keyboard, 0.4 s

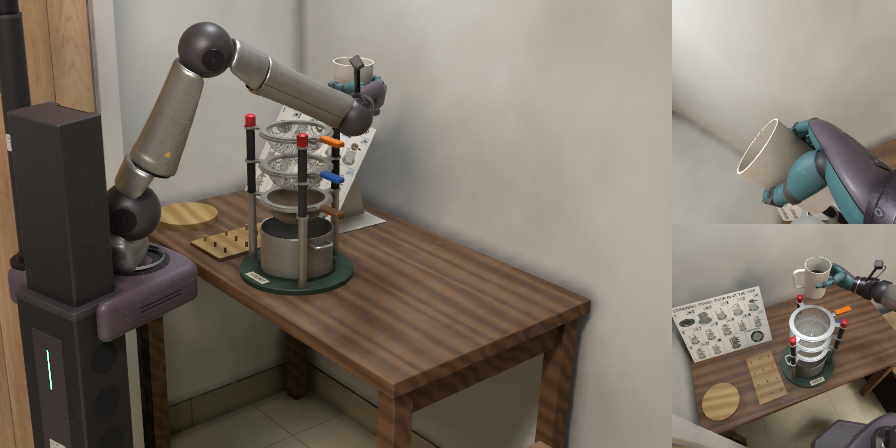R 41 488 2110, -49 1 87, 87 -1 49, 78, tips 16 1 125, 21 94 126, 4 94 126, -13 93 122, -28 93 108. Base. Camera 937, 0 36 93, 100 -1 0

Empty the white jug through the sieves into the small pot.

> a2 f1 s1 l5 x15 thumb -1 1 -1 little 0 1 0
